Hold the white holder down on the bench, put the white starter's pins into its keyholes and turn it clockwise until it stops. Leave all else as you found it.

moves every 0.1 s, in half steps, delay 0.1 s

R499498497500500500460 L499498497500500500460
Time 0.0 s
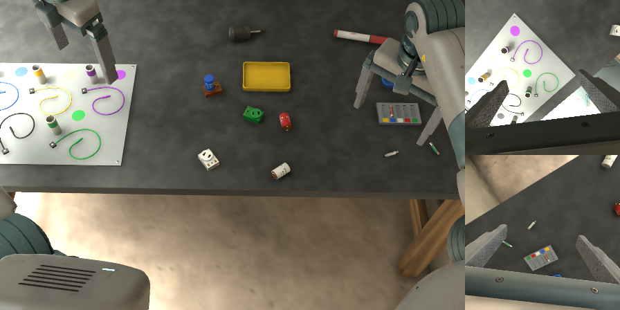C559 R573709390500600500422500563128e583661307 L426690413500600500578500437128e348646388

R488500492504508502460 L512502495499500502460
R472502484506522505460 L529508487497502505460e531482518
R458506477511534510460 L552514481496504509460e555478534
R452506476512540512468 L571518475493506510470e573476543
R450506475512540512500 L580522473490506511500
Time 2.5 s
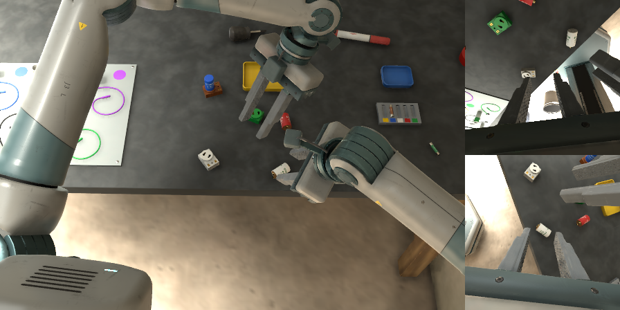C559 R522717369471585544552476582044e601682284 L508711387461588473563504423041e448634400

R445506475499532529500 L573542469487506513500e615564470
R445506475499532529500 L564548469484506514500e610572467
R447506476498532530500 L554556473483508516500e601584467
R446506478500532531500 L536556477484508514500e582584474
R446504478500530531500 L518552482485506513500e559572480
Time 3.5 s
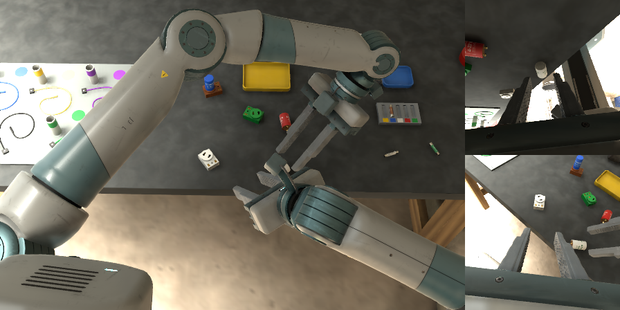C559 R504719361462573557583500556044e600696284 L524728379445574462557500418041e479657392

R498498499
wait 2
R496498498 L496496498
hold
R496498498
L496498498
hold
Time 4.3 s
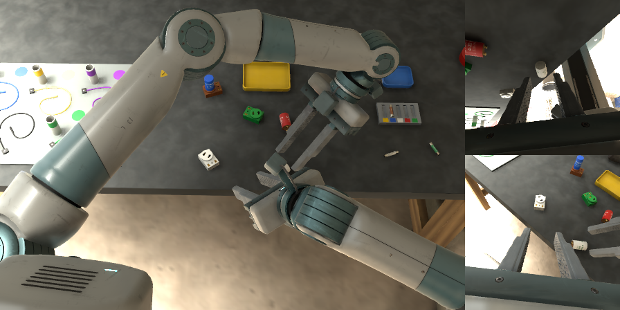C559 R504719361461573556583501556044e600696284 L524727379445574462557500418041e479657392

hold
L495512497
L493526496
L491534496
L491534496
L491528496
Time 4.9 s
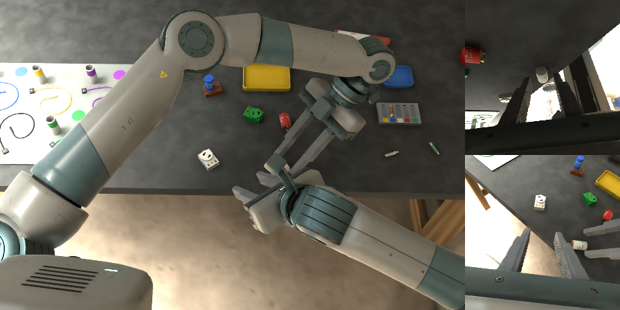C559 R504719361461573556583501556044e600696285 L523732379445574462557500418041e479659393

L493524496
hold
hold
hold
hold
L499498497500500500460
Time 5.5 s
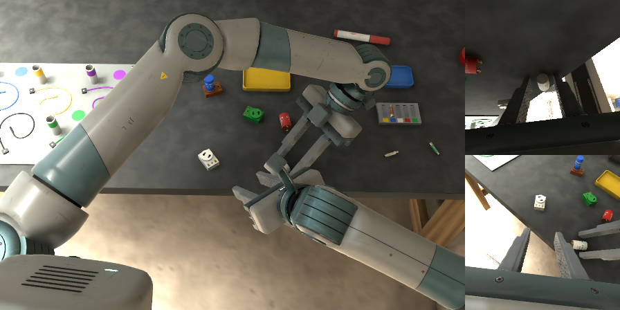C559 R504719361461573556583501556044e600696285 L522736378445574462557500418041e478661394

hold
hold
hold
R496498500 L494486499500500496500
R491500505 L491464500500502487500e470464512
R488502510 L486446502502506474500e444440523
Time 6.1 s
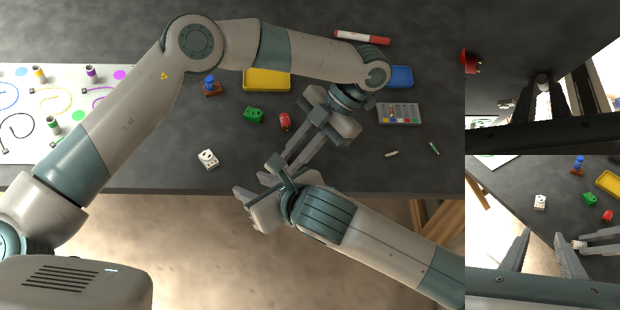C559 R504719361461573556583501556044e600696285 L522736378445574462557500418020e478661394

R485502513 L479440501502508465500e417432533
R484502514 L471442504501508458500e398434539
R480502517 L466444506502510456500
R480502519501500498500 L462448506503510454500
R479502521 L457452506504512455500
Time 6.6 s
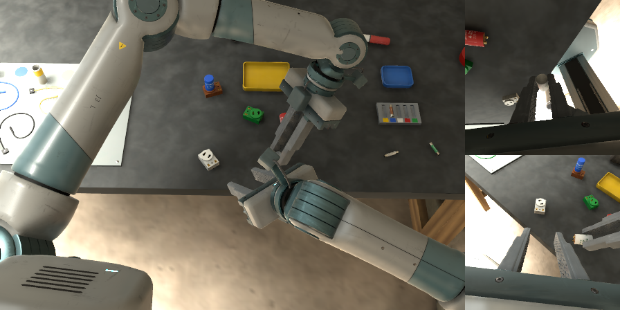C559 R501720364461573556583501556044e598696288 L518724379464587466550487415020e459646401

R477502520 L453456506503512457500
R476502522 L449458508505512458500
R475500523e482496527 L446462509508512457500
R477500524 L445464508508512457500
R477500524 L443468507510512458500
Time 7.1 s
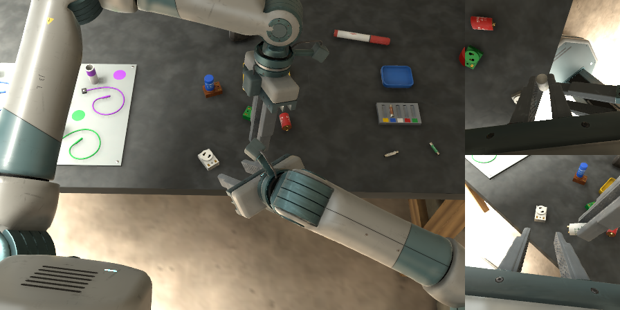C559 R496721369462573556583500556044e594697295 L508715381492595471536476410020e429639408

R476502522 L442472509510514458500e357514505
R478502522 L442478509511514459500
R478502522 L443482507511512459500
R478504522 L445486506513512460500
R478506522 L447490507513512460500
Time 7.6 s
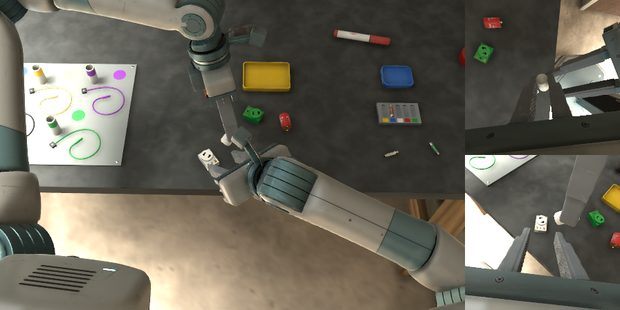C559 R491722375462573556583500556044e589696301 L495709384521595478518474405020e397642409

R480510519 L450492506516512459500
R482510518 L453498506516512459500
R484512514 L458502504516512459500
R489512513 L462506504518512460500
R491514509 L469512505520510461500
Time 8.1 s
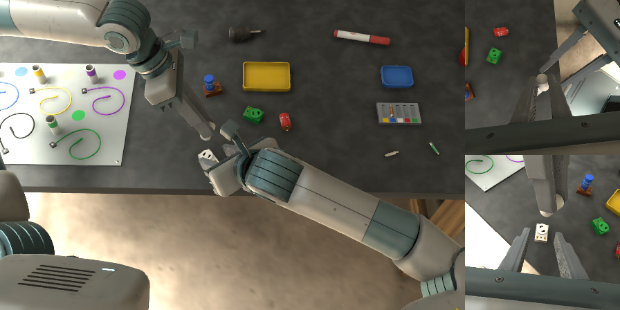C559 R487724380462573556583500556044e585698305 L484708386548586485502482402020e367656404

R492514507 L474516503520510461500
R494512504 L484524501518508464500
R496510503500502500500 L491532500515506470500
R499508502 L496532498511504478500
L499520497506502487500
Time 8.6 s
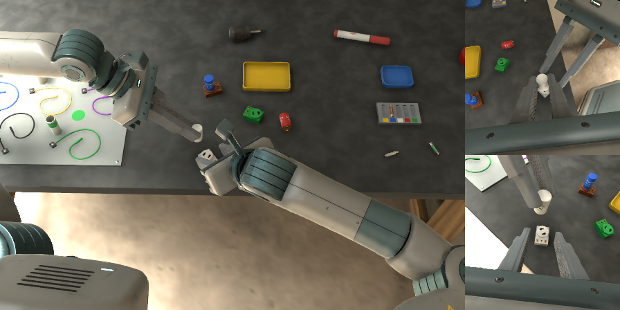C559 R485727382462573557583500556044e583700306 L479713387570571492492496400020e347671394

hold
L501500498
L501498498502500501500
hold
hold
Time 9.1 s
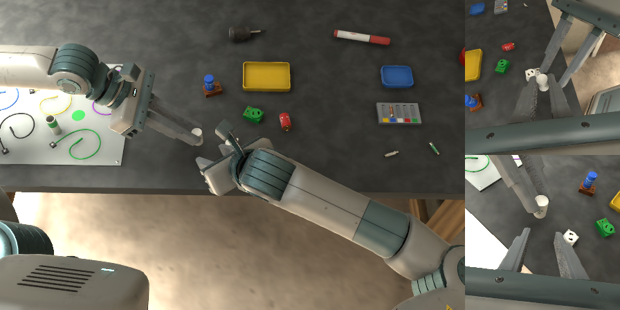C559 R485728382462573557583500555044e583701306 L479716387574567493491499400020e344674392

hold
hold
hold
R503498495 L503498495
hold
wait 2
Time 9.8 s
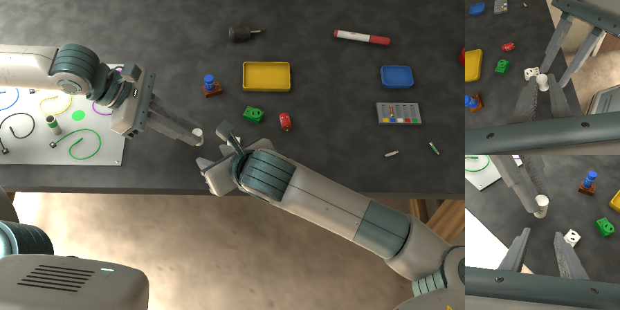C559 R485728382462573557583500555044e583701306 L479716387574567493491500400020e345674392

R501498498
hold
L501494498
R508496502498510499500 L503470499502506501500
R516494508496522498500 L505442503501514503500
R523492512497530496500 L513422511502524505500
R525492512496534498500 L520422519501534507500e548454533
R527490513498534499500 L528440525502540505500
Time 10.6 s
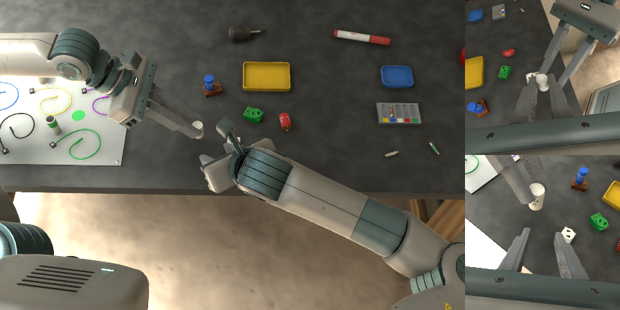C559 R488727383469575559588500547044e582700308 L480708388572568489484500401020e347671394

R527490513498534499500 L534462530501544503500
R527490513501534498500 L539492530500544500500
R524492514501534498500e484486519 L541516529499544497500
R521498512503534499500 L542542523498542495500
R520500510503534499500 L540558518498540495500
